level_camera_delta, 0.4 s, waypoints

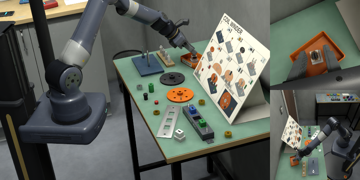R 174 897 1853, 66 75 10, 15 0 -99, 34. Base. Camera 968, -5 50 86, 99 10 0

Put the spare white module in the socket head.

R471482347500531501510 B500500500
